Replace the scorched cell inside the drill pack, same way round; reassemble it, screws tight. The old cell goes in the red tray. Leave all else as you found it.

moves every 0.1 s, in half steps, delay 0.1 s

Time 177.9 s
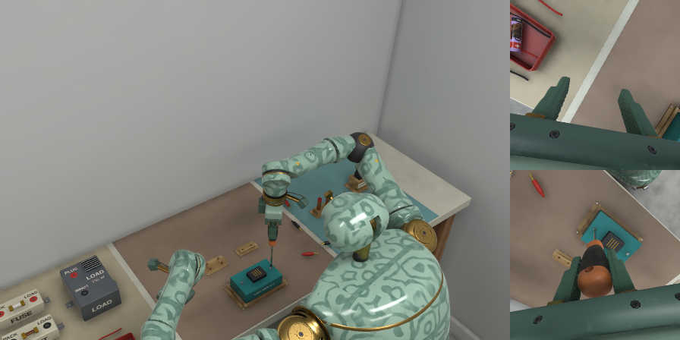C538 R520789552500600500515500401033e583734588 L449810501473594521560500580066e455759418

R503500499500386500500
R501500498500388500500
R501498498498388499500
R502498501498386499500
R502498501500386500500
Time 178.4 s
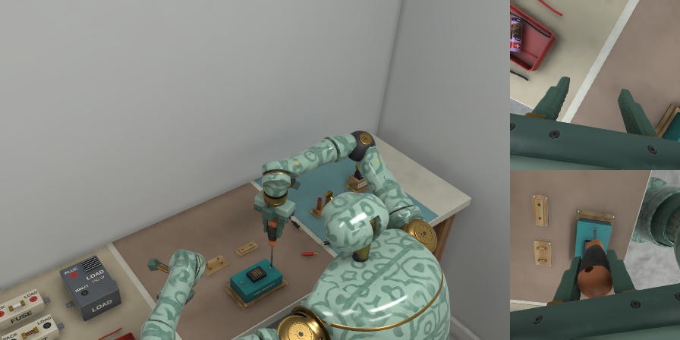C538 R521789552501600499594499467033e584733588 L449810501473594521560500580066e455759418

R501498498500388500500
R501498498500388500500
R500498500500386500500
R502500501500394500500
R503510499500434500500
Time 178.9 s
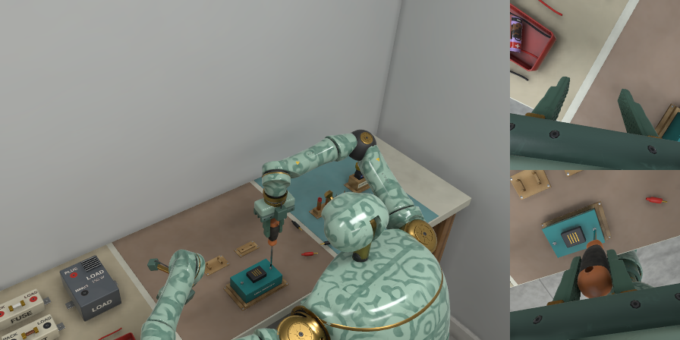C538 R521789552500600500575500566033e584731587 L449810501473594521560500580066e455759418

R501516498
R500512500
R500508500500500500500
hold
hold
R502508501500550500500
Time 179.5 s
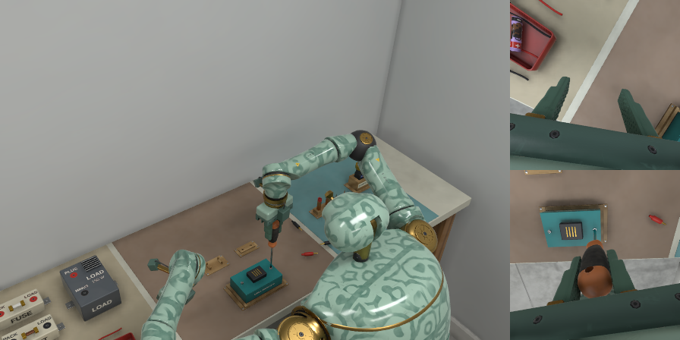C538 R521790552500600500568500573033e584732587 L449810501473594521560500580066e455759418

R502508501500598500500
R502510501500614500500
R502510501500616500500
R502510501500618500500
R501510503501618498500
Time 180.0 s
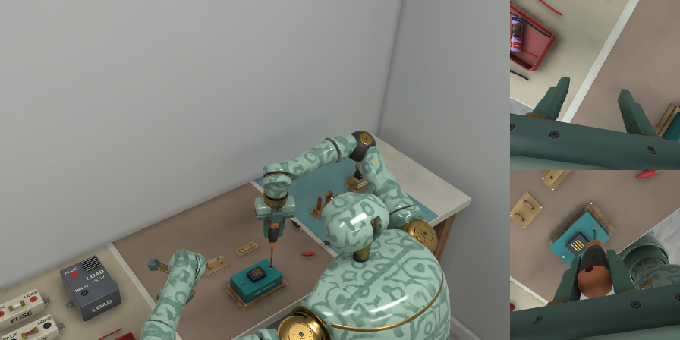C538 R521790552499600500600500492033e584734588 L450810501473594521560500580066e455759418

R501510503499618497500
R502510501501616498500
R502510501501616498500
R502510501501618498500
R502510501499618497500
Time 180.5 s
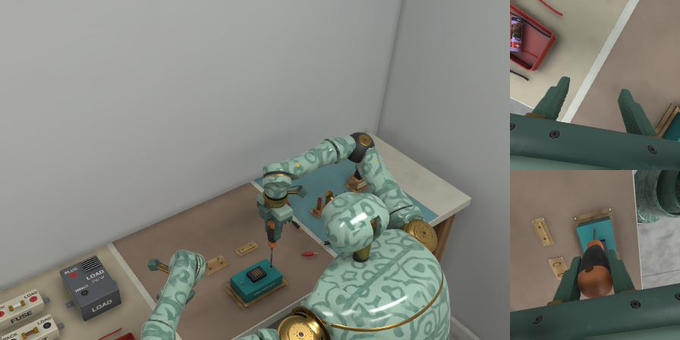C538 R520790552499600500539500408033e583735589 L449810501473594521560500580066e455759418

R502510501499618497500
R502510501499618497500
R503510499498614499500
R503510499498588499500
R503510499498560499500
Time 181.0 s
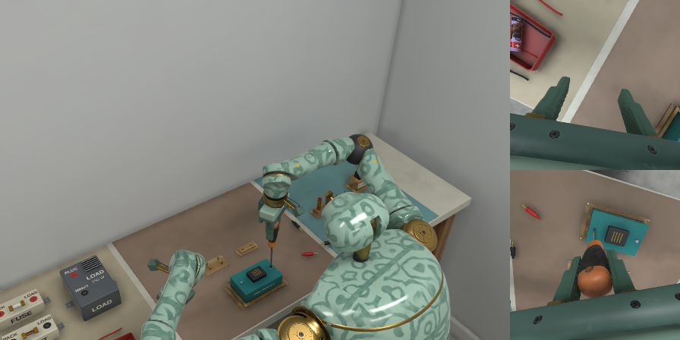C538 R521790552499600500441500419033e582738590 L449810501473594521560500580066e455759418

R500500500500492500500
hold
R500500500500492500500
hold
hold
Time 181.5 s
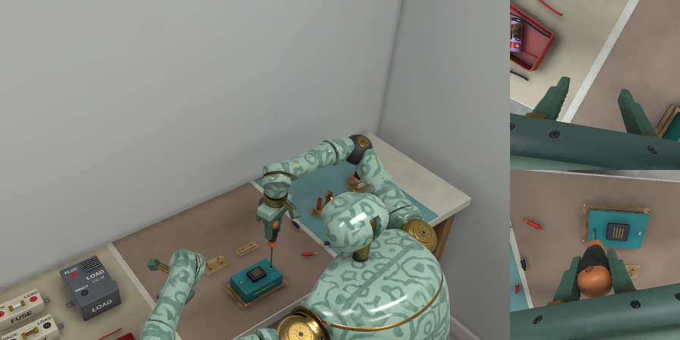C538 R520790552499600500439500420033e582737590 L449810501473594521560500580066e455759418

R500496500
R500490500500498500500
R501482498500488500500
R501476498500474500500
R501472498500452500500
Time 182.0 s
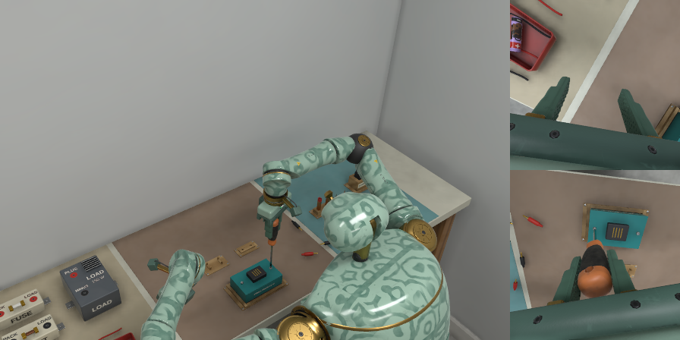C538 R520787552499600500448500415033e583735589 L449810501473594521560500580066e455759418

R499472497500434500500
R492480494500428500500
R485488489500426500500
R480494486502424501500
R477496483502422501500
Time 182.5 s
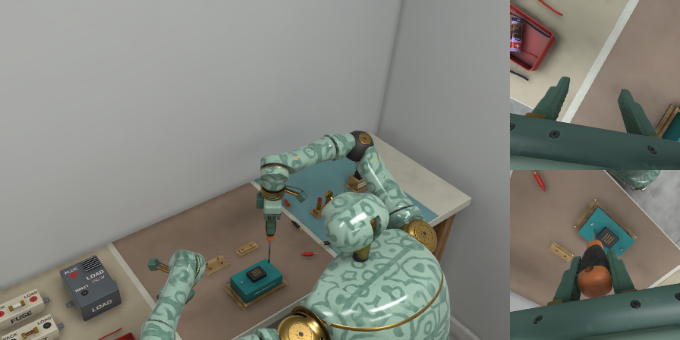C538 R517782550499600500513500401033e581731585 L449810501473594521560500580066e455759418

R477498483501422498500
R477498483501424498500
R477496483500424500500
R477496483500424500500
R477498483500424500500
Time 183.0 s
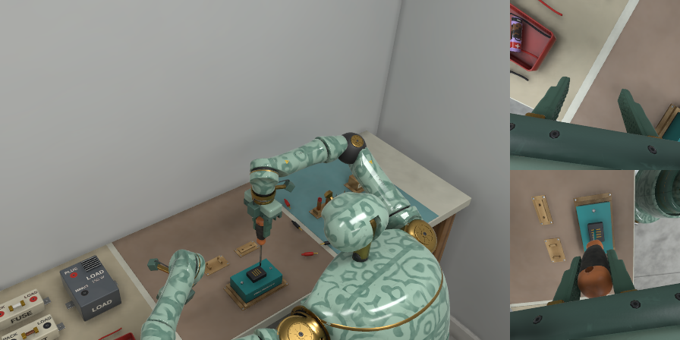C538 R511782545500600500576500435033e574730579 L449810501473594521560500580066e455759418

R477498483500424500500
R477496483500424500500
R477496483500424500500
R477498483500422500500
R477498483500422500500
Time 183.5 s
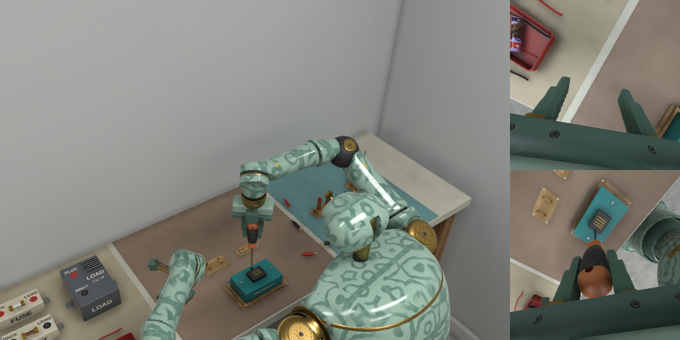C538 R504781541500600500600500503033e568729574 L449810501473594521560500580066e455759418

R477498483500424500500
R479502484500424500500
R482508487500430500500
R485512489500442500500
R492512494500464500500
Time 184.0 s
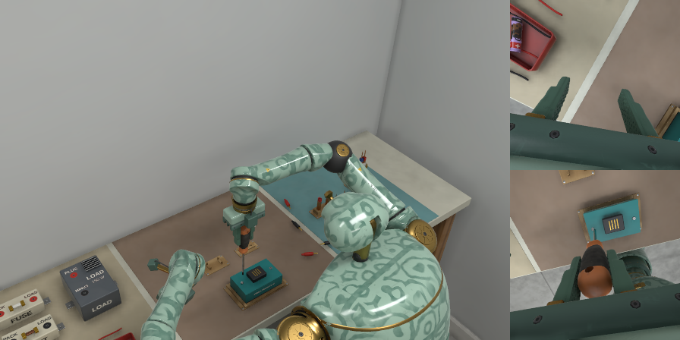C538 R498783537500600500576500565033e563730569 L449810501473594521560500580066e455759418

R497510497500482500500
hold
hold
hold
R503504499
R503508497
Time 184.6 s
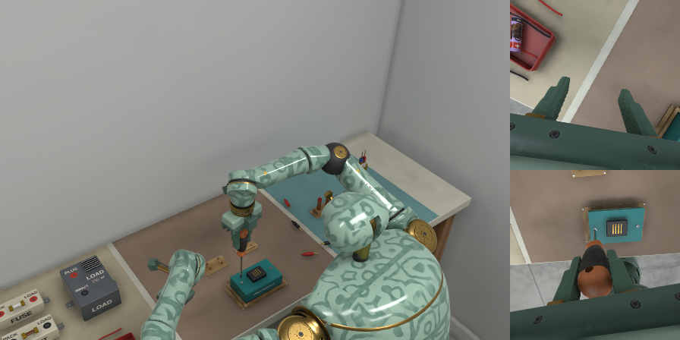C538 R498785536500600500571500571033e562731569 L449810501473594521560500580066e455759418

R504514495
R504516495
R503516499
R502514501
R503510499
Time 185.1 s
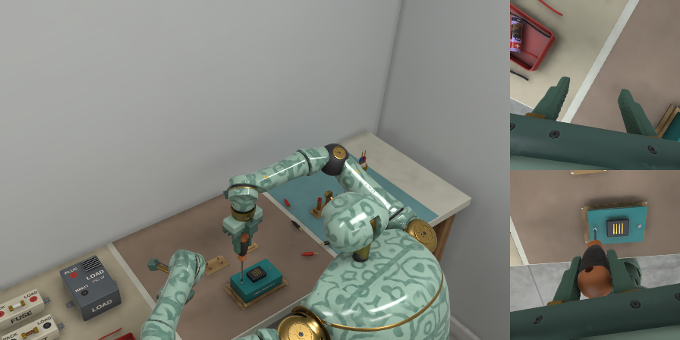C538 R498789536500600500571500570033e562733570 L449810501473594521560500580066e455759418

R500508500
R500508500
hold
hold
hold
R500508500500548500500
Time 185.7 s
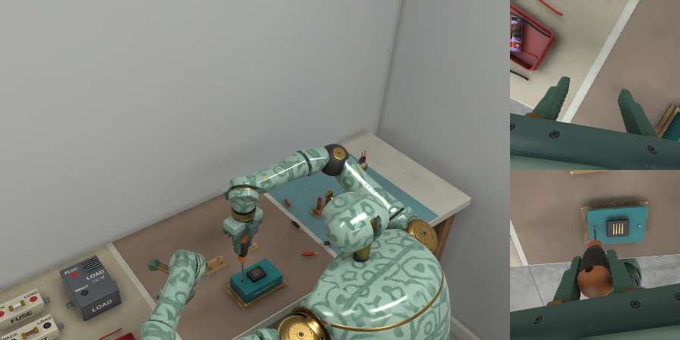C538 R498789536500600500571500570033e562733570 L450810501473594521560500580066e455759418

R500508500500598500500
R502506501500614500500
R502506501500614500500
R502504501500616500500
R501504498500616500500
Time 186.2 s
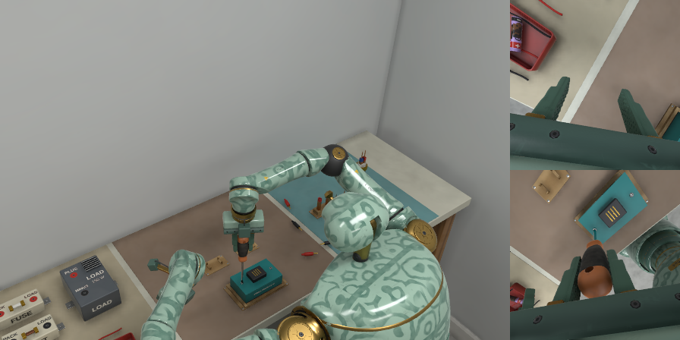C538 R498789536500600500599500488033e562734571 L449810501473594521560500580066e455759418

R501504498500616500500e494514504
R501504498500616500500
R502504501498616499500
R500504500498616499500
R501504498500616500500
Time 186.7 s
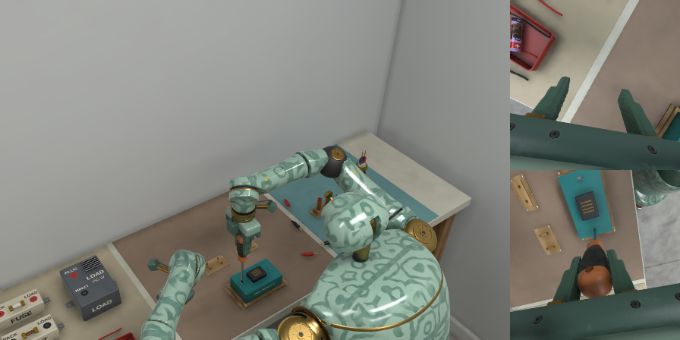C538 R498789536500600500534500406033e561736572 L449810501473594521560500580066e455759418

R502504496500614500500
R501504498498614499500
R500504500498616499500
R501504498498616499500
R501504498498616499500
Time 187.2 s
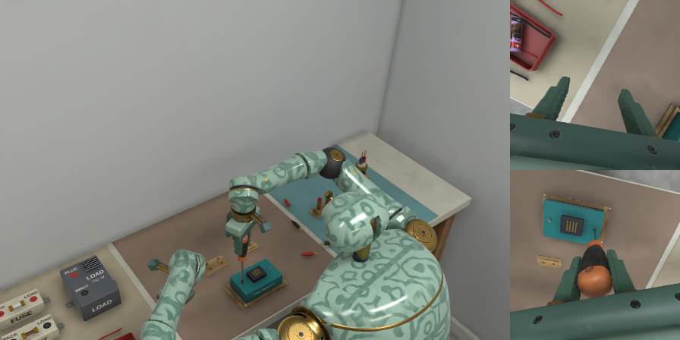C538 R498789536500600500433500426033e561738572 L449810501473594521560500580066e455759418

R501504498497616501500e494520508
R501504498497616501500
R501504498497616501500
R501504498497616501500
R501504498497614501500
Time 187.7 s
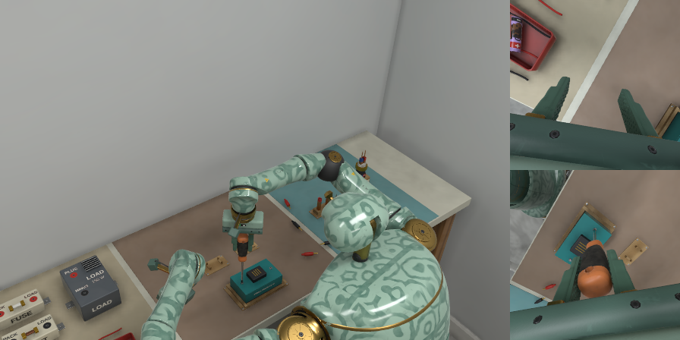C538 R498789536500600500404500526033e560741573 L449810501473594521560500580066e455759418

R501502498497606501500
R501494498497562501500
R499484497500506500500
R499484497500448500500
R501494498500408500500
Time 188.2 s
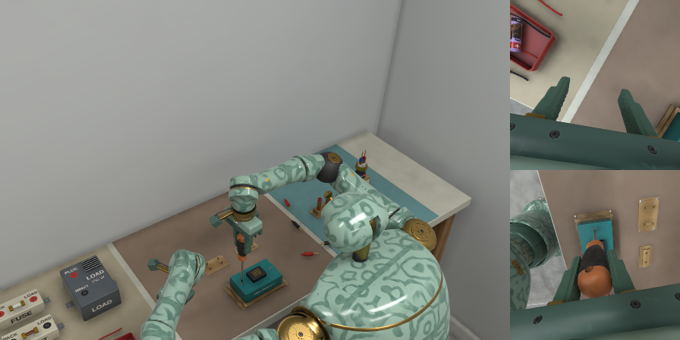C538 R498788536500600500428500569033e560741573 L449810501473594521560500580066e455759418

R502498501500392500500
R502500501500388500500
R501498498500386500500
R501498498500386500500
R501498498500386500500
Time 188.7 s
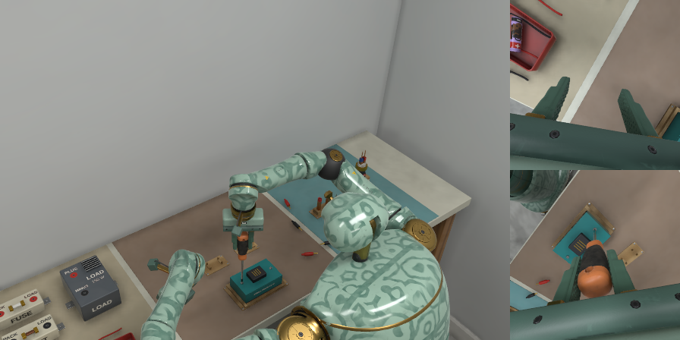C538 R498787536500600499404500473033e561737572 L449810501473594521560500580066e455759418

R500498500500386500500
R503498499502388501500
R503498499500388500500
R503500499500386500500
R500500500500386500500
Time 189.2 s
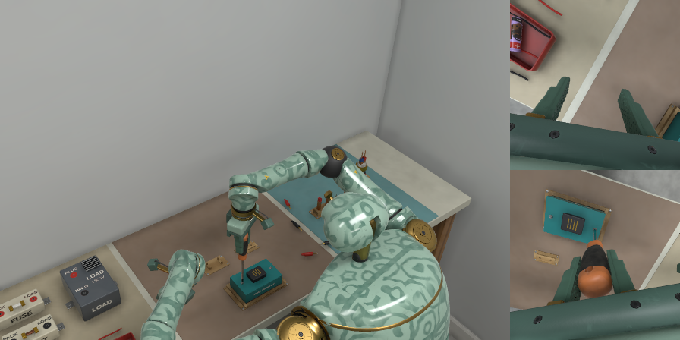C538 R498787536500600500479500402033e561735571 L449810501473594521560500580066e455759418

R500498500500388500500
R503498499500388500500
R503498499500386500500
R502498501500386500500
R502498501500386500500
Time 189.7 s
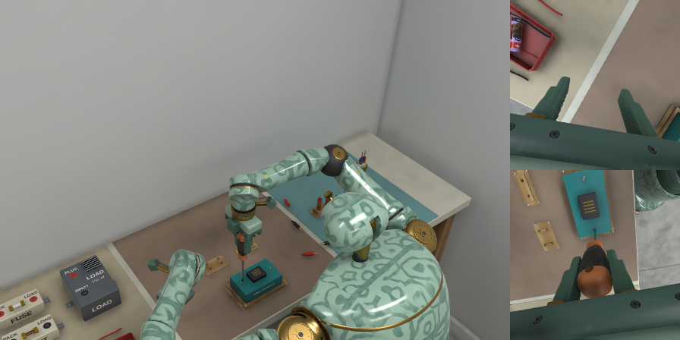C538 R498788536500600500576500436033e562733570 L449810501473594521560500580066e455759418

R503498499500386500500
R501498498500388500500
R500498500500388500500
R500500500500386500500
R502502501500394500500
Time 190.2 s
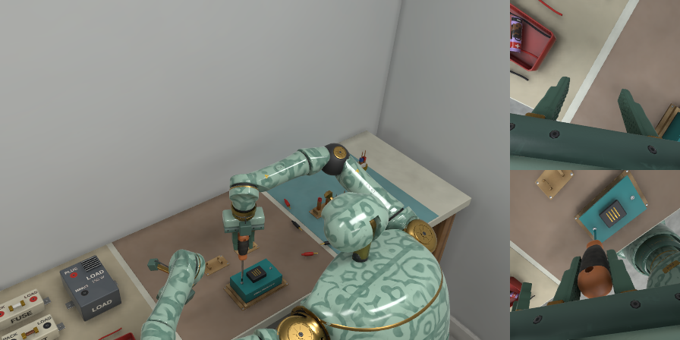C538 R498787536500600500593500537033e562732570 L449810501473594521560500580066e455759418

R502508501501436498500
R500514500500478500500
R501512498
hold
hold
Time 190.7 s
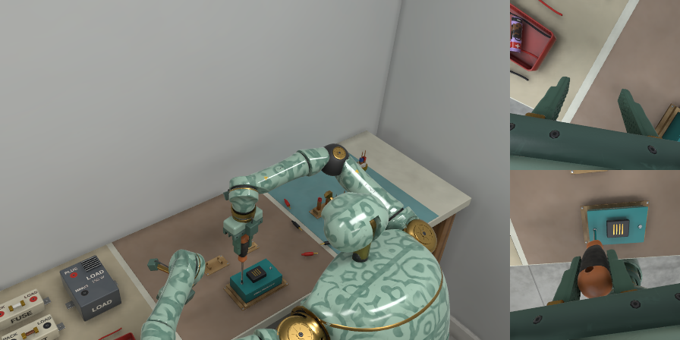C538 R498789536500600500571501571033e562733570 L449810501473594521560500580066e455759418

hold
R501504498501550498500
R501506498500598500500e496512505
R503506499500614500500
R502506501500616500500
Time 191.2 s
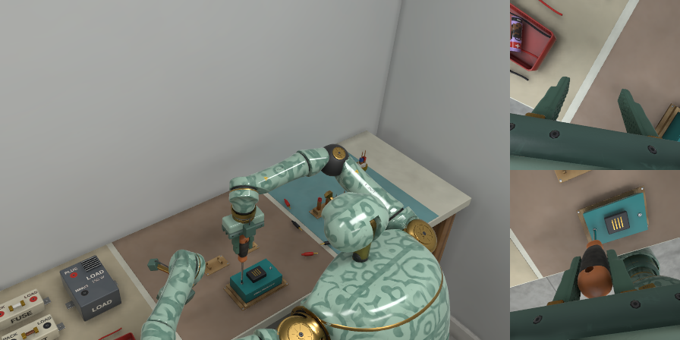C538 R498789536500600500595500531033e562734571 L449810501473594521560500580066e455759418

R500506500500616500500
R500506500500616500500
R500506500500618500500
R502506501500618500500
R501506498500616500500
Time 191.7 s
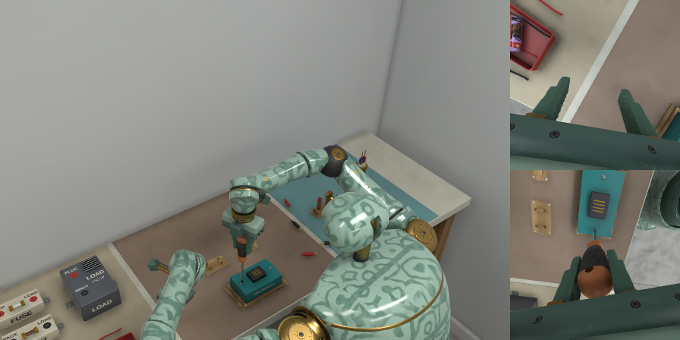C538 R498790536500600500571500430033e561735571 L449810501473594521560500580066e455759418

R501506498498616499500
R500506500498616499500e495518506
R500506500498616499500
R500506500498618499500
R501506498500618500500
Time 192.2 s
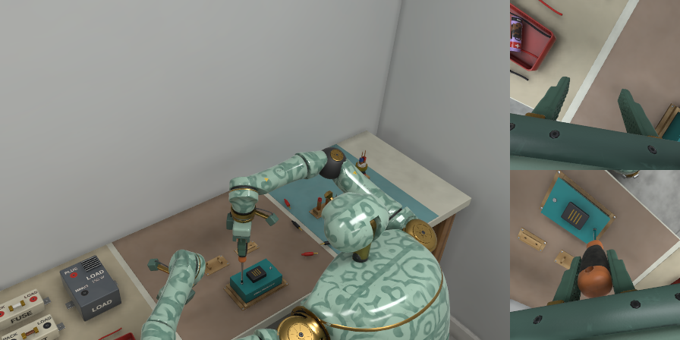C538 R498790536500600500471500404033e561738572 L449810501473594521560500580066e455759418

R501506498500616500500
R500506500498616499500
R500506500497616501500
R502506501499616502500
R500506500499616502500e495522506
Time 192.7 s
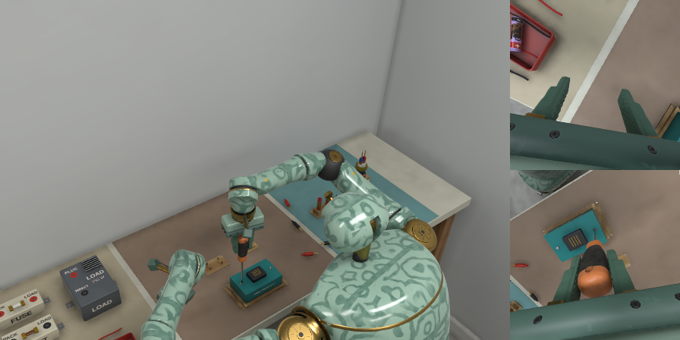C538 R498790536500600500402500482033e560740573 L449810501473594521560500580066e455759418

R500506500498618499500
R500506500497618501500
R500504500499608502500
R500496500500562500500
R500486500500506500500
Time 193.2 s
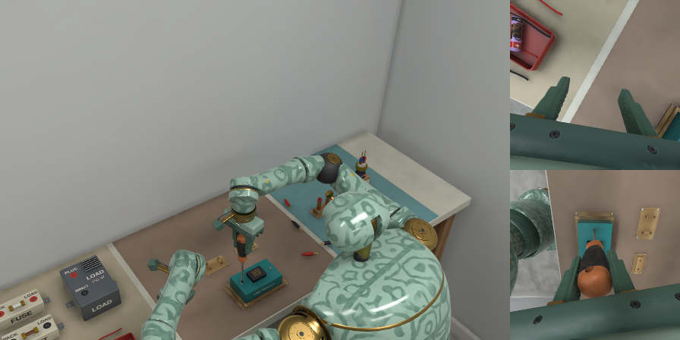C538 R498790536500600500433500574033e559743574 L449810501473594521560500580066e455759418

R501486498500450500500
R501494498500408500500
R501498498500390500500
R501498498500388500500
R503498499500388500500
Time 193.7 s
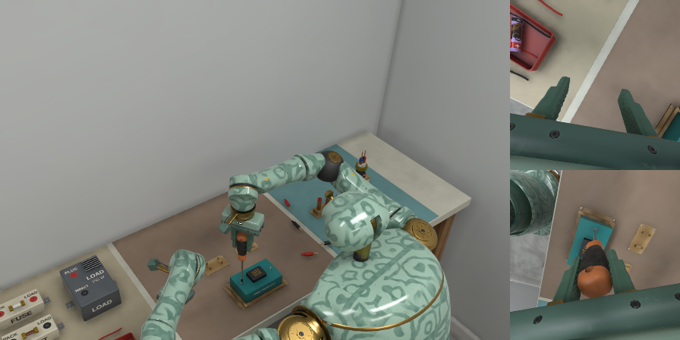C538 R498788536500600500401500515033e560739572 L449810501473594521560500580066e455759418

R503498499500386500500
R500498500500386500500
R500498500500388500500
R501498498500388500500e502500501
R503498499500386500500
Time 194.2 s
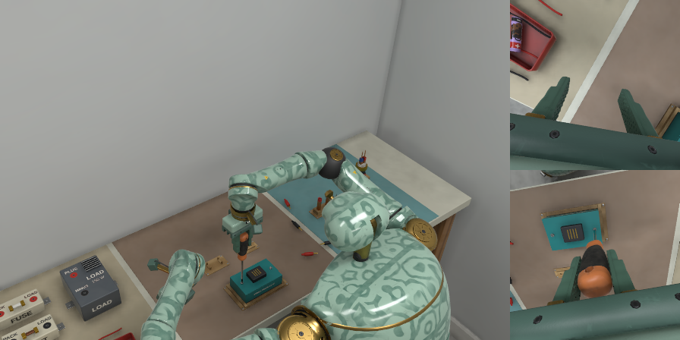C538 R498788536500600500440500420033e561737572 L449810501473594521560500580066e455759418

R503500499500386500500
R503500499500388500500
R503498499500388500500
R503498499500386500500
R500498500500386500500
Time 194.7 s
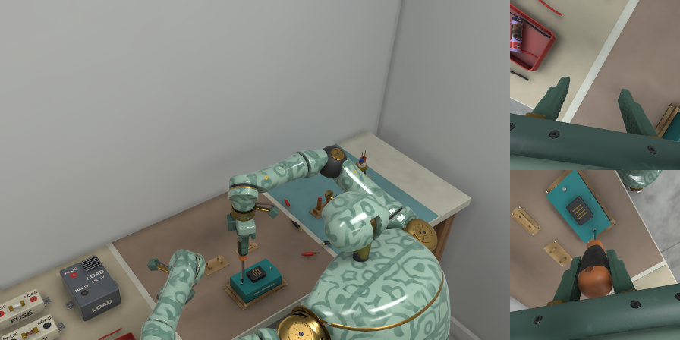C538 R498788536500600500542500409033e561735571 L449810501473594521560500580066e455759418

R500498500500386500500
R502498501500388500500
R502498501500388500500
R502498501500386500500
R500500500500386500500
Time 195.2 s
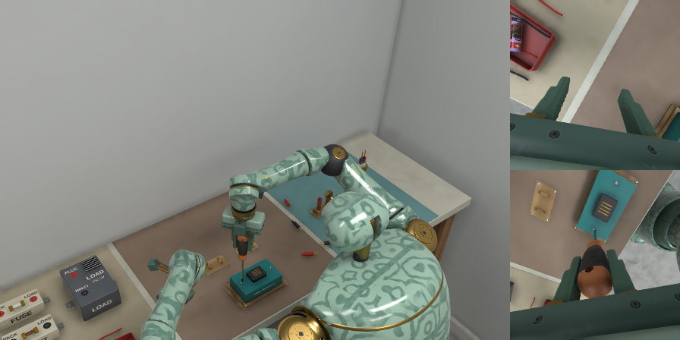C538 R498788536500600500600500495033e562733571 L449810501473594521560500580066e455759418

R500498500500388500500
R503500499500396500500
R503508499500434500500
R500516500
R500512500
